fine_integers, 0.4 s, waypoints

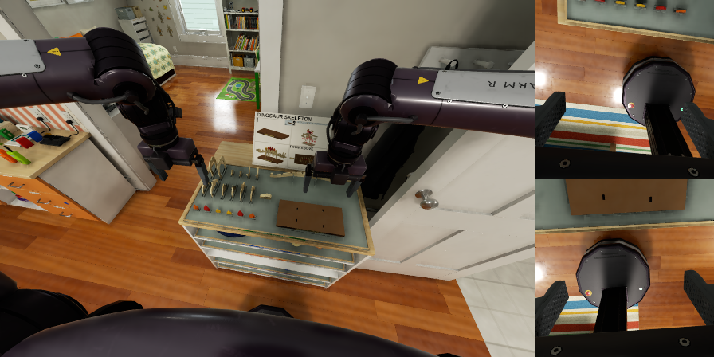R 456 -117 1184, 0 0 -100, 0 -100 0, 110. L 421 278 1219, 0 0 -100, 0 -100 0, 110. Base. Head 7 49. Camera 134 11 1586, 65 8 -76, 13 -99 0
45551,-11683,118426,31398,7,-44,11000,42056,27780,121887,31409,12,-32,11000,0,0,0,1280,8566

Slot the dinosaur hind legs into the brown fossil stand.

45395,-12110,118479,31433,4,-26,11000,41892,27331,122077,31441,10,-9,11000,1159,1722,269,1280,8566
